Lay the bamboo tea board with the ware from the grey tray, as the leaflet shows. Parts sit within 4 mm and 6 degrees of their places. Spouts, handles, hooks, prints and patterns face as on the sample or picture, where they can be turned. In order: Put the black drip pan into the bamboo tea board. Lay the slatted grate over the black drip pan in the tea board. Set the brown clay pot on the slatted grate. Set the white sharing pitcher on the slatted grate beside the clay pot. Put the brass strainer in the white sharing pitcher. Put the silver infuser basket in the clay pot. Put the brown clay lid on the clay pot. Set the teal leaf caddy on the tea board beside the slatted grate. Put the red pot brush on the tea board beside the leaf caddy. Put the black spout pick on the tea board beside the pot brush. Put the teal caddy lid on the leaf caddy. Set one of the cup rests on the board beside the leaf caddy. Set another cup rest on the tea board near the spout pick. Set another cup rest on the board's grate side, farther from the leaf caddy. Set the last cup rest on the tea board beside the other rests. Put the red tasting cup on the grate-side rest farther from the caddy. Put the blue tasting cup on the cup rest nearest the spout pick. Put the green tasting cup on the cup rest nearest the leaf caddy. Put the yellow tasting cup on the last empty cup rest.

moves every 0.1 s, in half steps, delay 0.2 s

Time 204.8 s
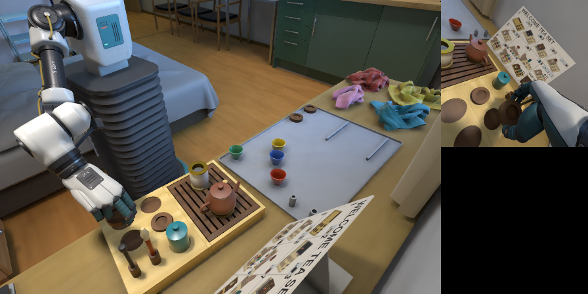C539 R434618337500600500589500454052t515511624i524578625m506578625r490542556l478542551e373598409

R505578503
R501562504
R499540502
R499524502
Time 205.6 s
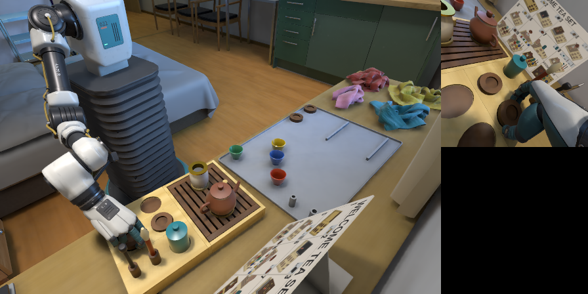C539 R435643337499600501589501454052t515511624i524578625m506578625r490542556l478542551e373603414

hold
Rt500507500i499497500m500497500r500501500
Rt500502500i500499500m500499500r500501500
Rt500499500i500501500m500501500r500499500
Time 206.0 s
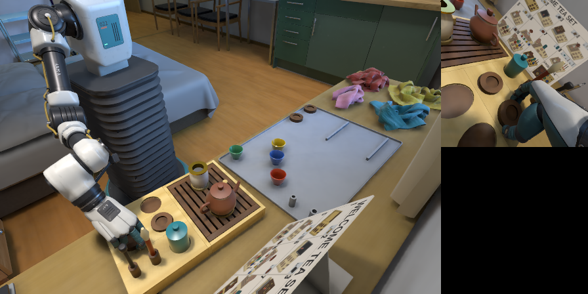C539 R435643336499600501589501454052t515511624i524578625m506578625r490542556l478542551e373603414

Rt500497500i500503500m500503500r500499500
Rt500496500i500505500m500505500
hold
Rt500499500i500505500m500504501
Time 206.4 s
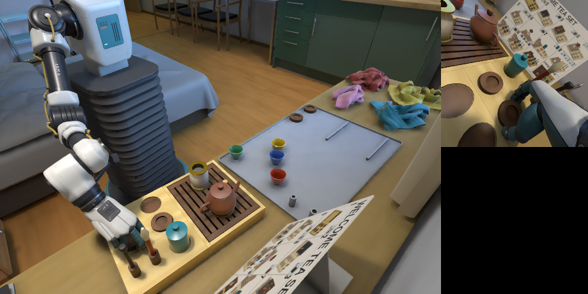C539 R435643337499600501589501454055t515508624i524579626m506579624r490542556l478542551e373603414

Rt500501500i500505500m500504501
Ri500506500
hold
R501494502i501507500m500504501
R501484502
R505470505501502502500
R518452514500506500500i499500500r500499502l500499501
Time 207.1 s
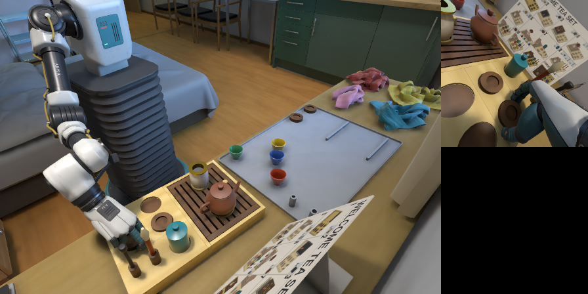C539 R435643337499600501589501454060t515507624i524581626m506583625r490542556l478542551e373603414

R536444526500512500500t500501500r500499504l501497503
R553442538498520501500i499498500l500499504
R567440544498524501500t500501500r500499506l500499503
R575440549500526500500l501499506
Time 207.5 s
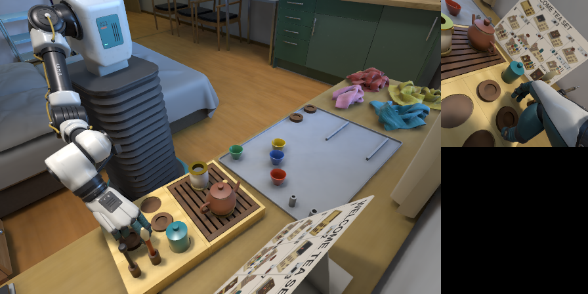C539 R439636339499600501587501450063t515507624i524586626m506585626r490541558l478541552e376603415

R575442549500526500500r500500504
R570448548498526501500r500500502
R566452545498522499500r500500502
R553460536499518498500
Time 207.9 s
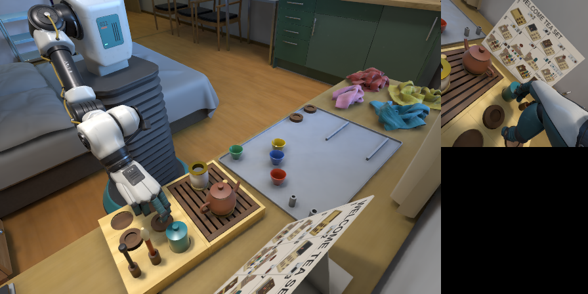C539 R453625348499600501576501436062t515508624i524585626m506585626r490540564l479539558e390603422

R538472527500514500500
R518484514
hold
R501496502
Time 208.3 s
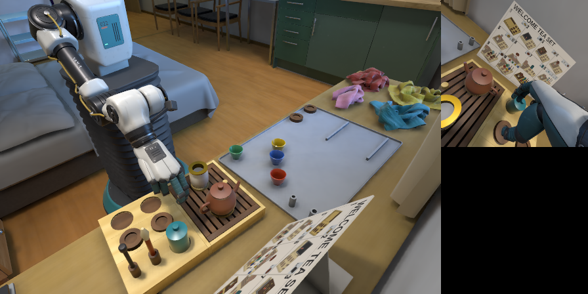C539 R464617354500600500567500426062t515508624i524585626m506585626r490540566l479539559e401599429

hold
hold
B501501503
B503505510
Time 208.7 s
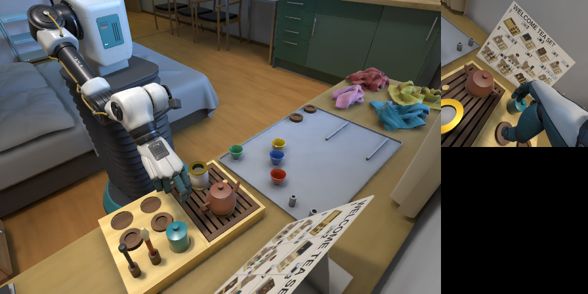C539 R465617355499600500566501425062t515508624i524585626m506585626r490540566l479539559e402599429

B506511522
B510518534
B513524546
B515529555
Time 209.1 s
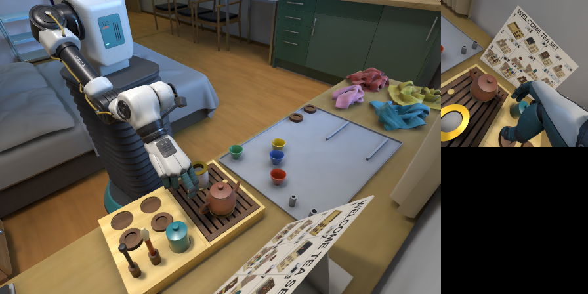C539 R471617358500600500569500427062t515508624i524585626m506585626r490540566l479539559e407599431

B517533563
B519536569
R497496503 B520538574
B520541578
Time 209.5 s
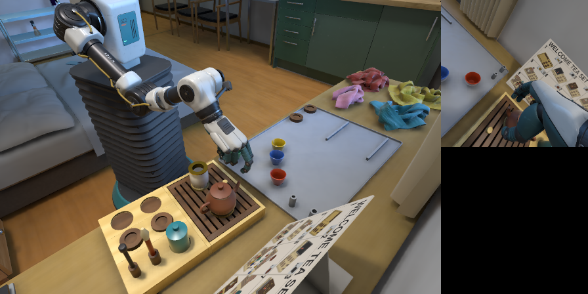C539 R508617382499600500579501439062t515508624i524585626m506585626r490540566l479539559e432599443

B521542580
B520541578
B520540577
B519537572
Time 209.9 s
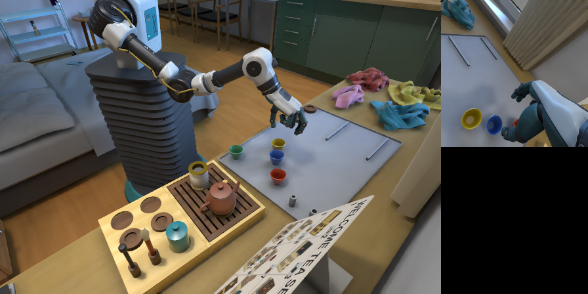C539 R551617423499600500591501459062t515508624i524585626m506585626r490540566l479539559e463599466

B518534566
B516530559
B513525549
B510520538
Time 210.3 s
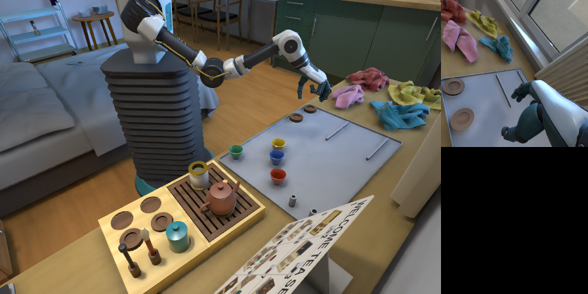C539 R582617471499600500598501480062t515508624i524585626m506585626r490540566l479539559e487599493

B508514528
B505508516
hold
hold
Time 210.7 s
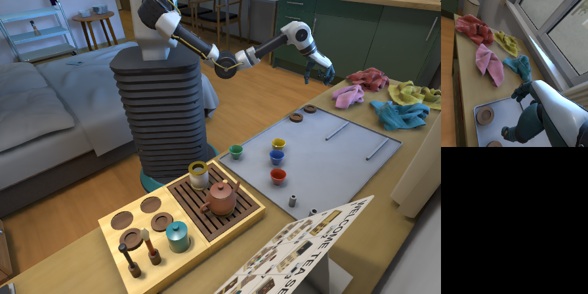C539 R595617501499600499600501491062t515508624i524585626m506585626r490540566l479539559e498599511

hold
hold
hold
R499518504
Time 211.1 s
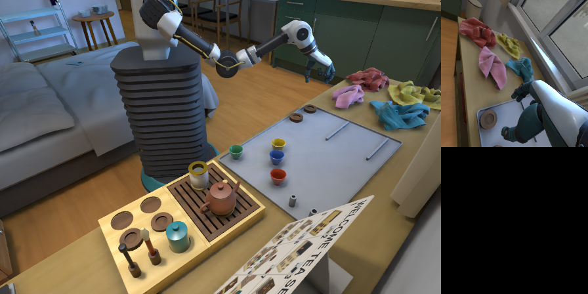C539 R595617502500600500600500492062t515508624i524585626m506585626r490540566l479539559e499599512

R499544502
R497576503
R497592505
R498600507
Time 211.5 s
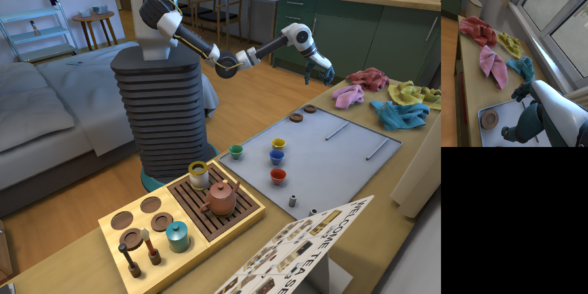C539 R596621503499600500600501492062t515508624i524585626m506585626r490540566l479539559e498600512

R498594507
R497572505
R497552503
R498532501
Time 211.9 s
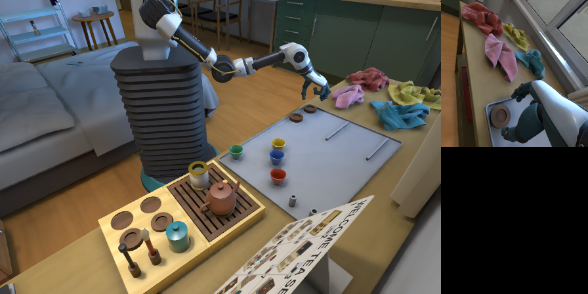C539 R596641504499600500600501492062t515508624i524585626m506585626r490540566l479539559e494605513

R498522501
R498512501499498498500
R498508501
hold
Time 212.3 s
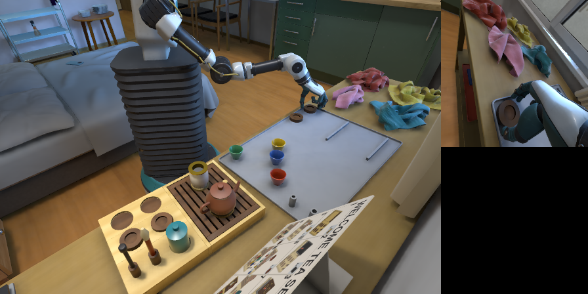C539 R596650504499600500600501492062t515508624i524585626m506585626r490540566l479539559e492606513

hold
R496506501501502502500t500501500
R494510500
Ri500501500
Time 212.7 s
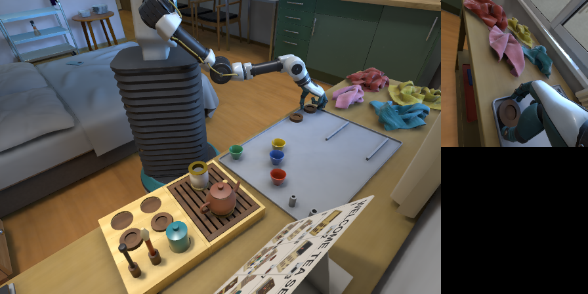C539 R596650504500600500600500493062t515508624i524584625m506585626r490540566l479539559e492606512

hold
hold
R489510499501488502500
R485510498501476502500t500502501
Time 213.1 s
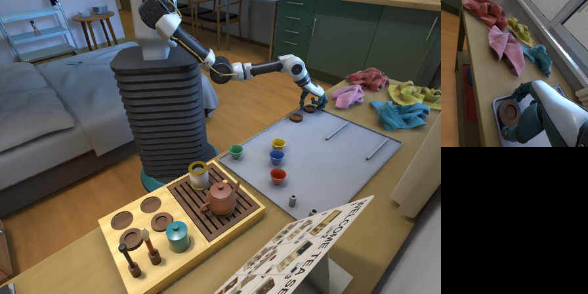C539 R596651504500600500600500493062t515508624i524585625m506585626r490540566l479539559e492606512

R482512496499470502500
R482514494498472501500t498499500
R484516496498478501500t496497500i500499500
R487516497501486502500
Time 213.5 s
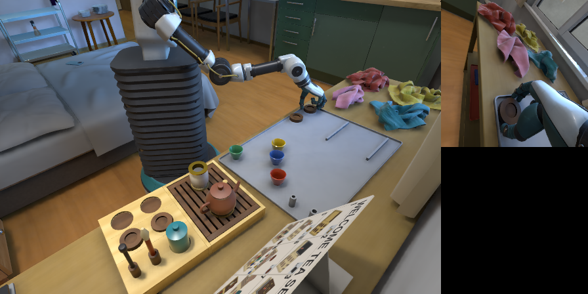C539 R594651503500600500600500508059t517512625i524587625m506585626r490540566l479539559e492607510

R490514501499492504500i500495501
Ri500493501
Ri500492501
Ri500491501
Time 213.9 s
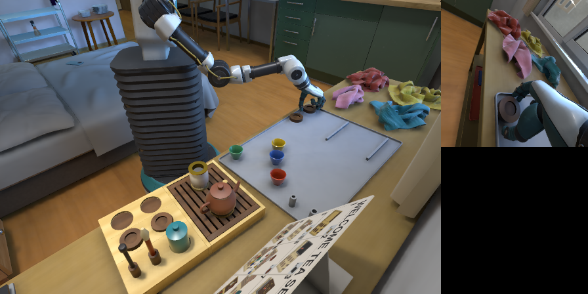C539 R594651502502600501599498516063t515509625i524590625m506585626r490540566l479539559e491608507

Ri500491500
R490508503i500490500
R493500504i500489500
R493494504i500490500
Ri500502500
R494490502i500505500
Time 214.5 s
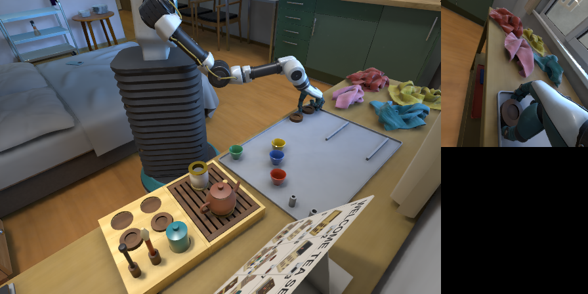C539 R593652503500600500599500516059t515509625i524581625m506585626r490540566l479539559e490608507

R494496500i500506500
R494498500
R496500499
R498500501
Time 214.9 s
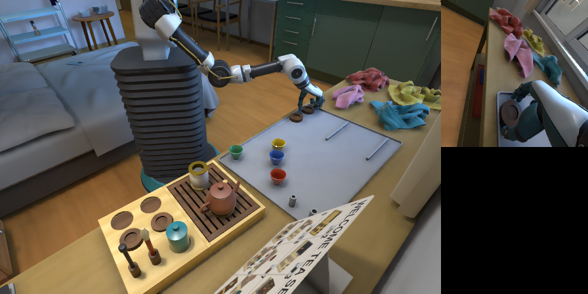C539 R592651503499600500599501516060t515509625i524584625m506585626r490540566l479539559e491608508

hold
R499498502
hold
hold
hold
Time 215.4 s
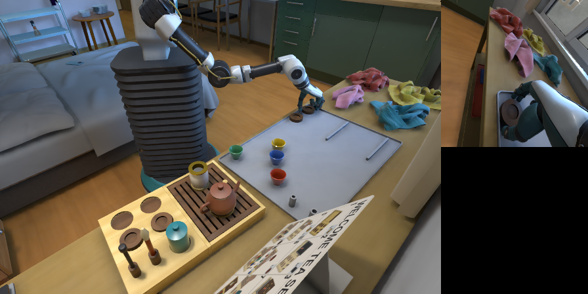C539 R592651502499600500599501516061t515509625i524585625m506585626r490540566l479539559e490608507

Rt500504500i500495500m500495500
hold
Ri500495500m500495500
Rt500504500i500495500m500494500
Rt500499500i500495500m500499500
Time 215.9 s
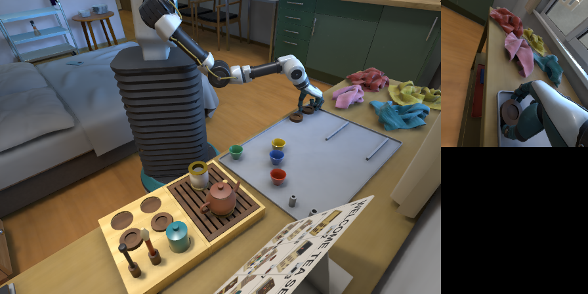C539 R592651502499600500599501516054t515512625i524581625m506582626r490540566l479539559e490608507

Rt500500499i500499500m500499500
Rt501506499i500499500m500498499r500500499l500500499
Rt501511499i500498499m500496498r500500497l500500497
R498492501t501509500m500496499l501500497
R498478501t500510499i499495499m500494499r500500497
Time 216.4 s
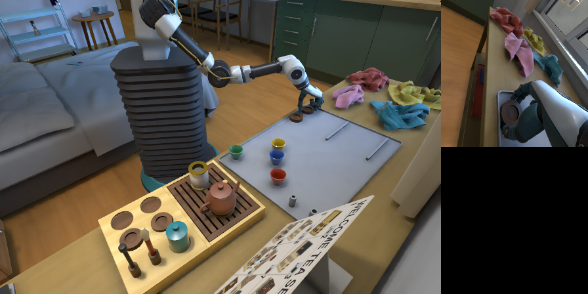C539 R592651502499600500599501516052t515512624i524579626m506580626r490540565l479539559e490608507

R495462497r500500497l501501497
R480450478500498500500t500509499
R463446454500496500500i500495500r500500497
R447446431500492500500r500501497l500500498
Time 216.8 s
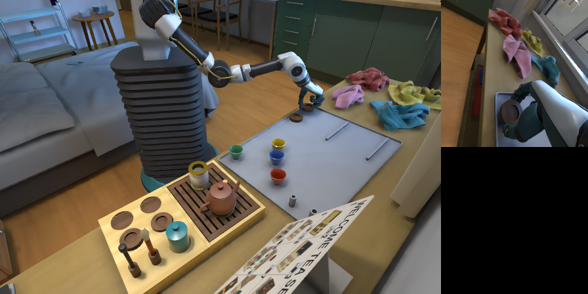C539 R592647502499600500599501516051t515513624i523578625m506579625r490540561l479539555e490608507

R437448419500492500500
R434452414500490500500
R433454410500490500500r499501498l500501499
R433456410501490502500
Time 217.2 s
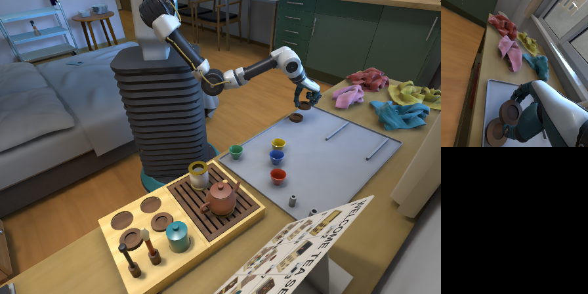C539 R581637488500600500598500521051t515513624i524578625m506579625r491541558l479540553e484612495

R431458411501492502500
R431458411501492502500r500501499l500501499
R431460411500490500500
R434460414500490500500
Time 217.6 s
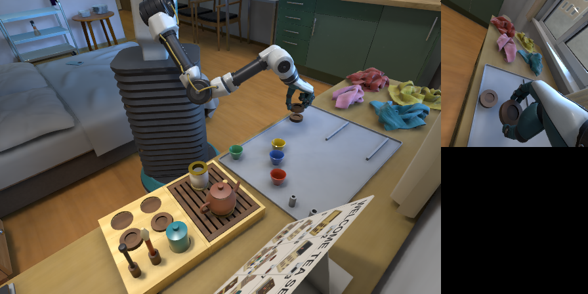C539 R568629469500600500596500527051t515513624i524578625m506579625r490541557l479541552e473610472

R435464420500492500500
R448470435501494502500
R463476452501496502500
R479484476
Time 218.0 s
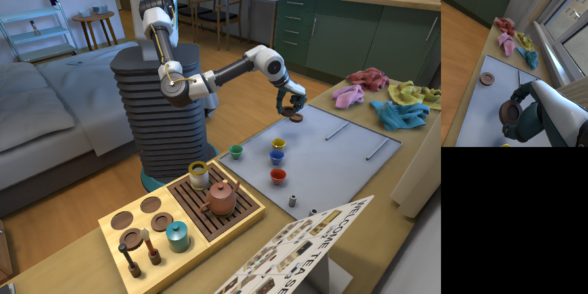C539 R555622452500600499594500533051t515513624i524578625m506579625r490542556l478541551e456594444

R492492492
hold
hold
hold
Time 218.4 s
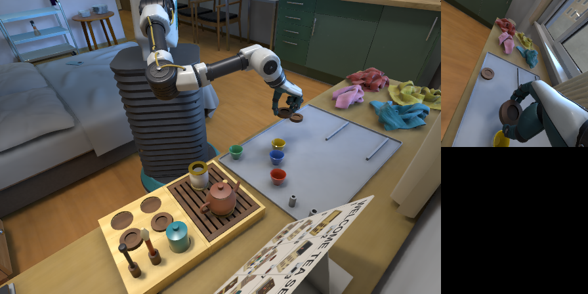C539 R551620447499600500594501534051t515513624i524578625m506579625r490542556l478541551e450580434

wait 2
B498497494
B494492482
B489485467
B484480454
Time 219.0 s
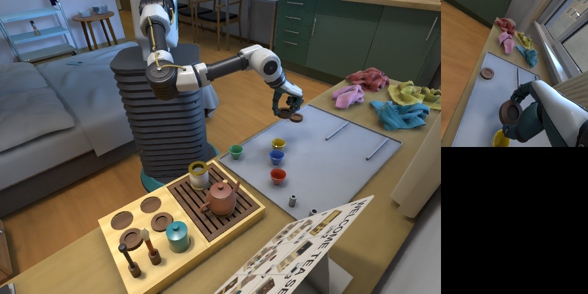C539 R551620447499600500594501534051t515513624i524578625m506579625r490542556l478541551e449580434

R493496496501500498500 B480475443
B477472435
R497494505 B474469428
B473468425
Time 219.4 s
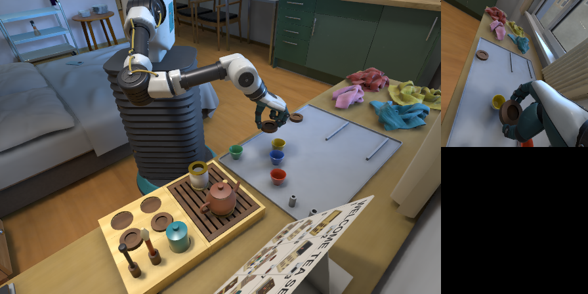C539 R530620422499600500598501522051t515513624i524578625m506579625r490542556l478541551e427579423

B473468424
B474470427
B476472433
B479475441
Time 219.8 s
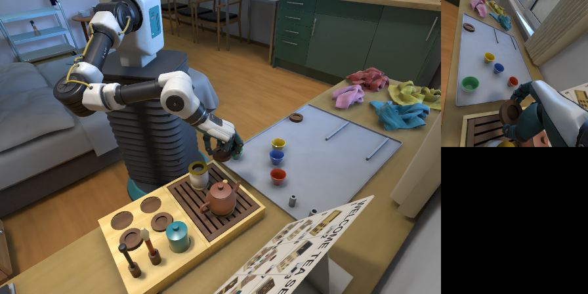C539 R494620392500600500600500503051t515513624i524578625m506579625r490542556l478541551e388579411

B483480452
B488485465
B493491479
hold
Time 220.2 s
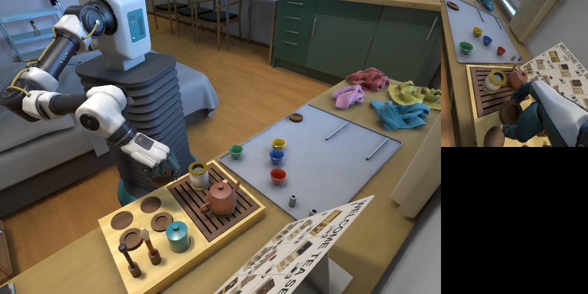C539 R449620368500600501598500482051t515513624i524578625m506579625r490542556l478541551e355580408

hold
hold
hold
hold
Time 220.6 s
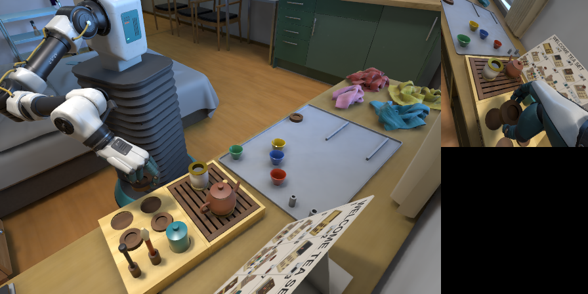C539 R441620365500600500598500478051t515513624i524578625m506579625r490542556l478541551e348580409

hold
hold
hold
hold
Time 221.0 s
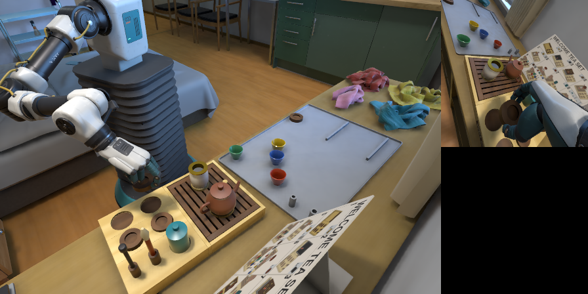C539 R441620365500600500598500478051t515513624i524578625m506579625r490542556l478541551e348579409

R499520502
R499546504
R499576504
R499586504
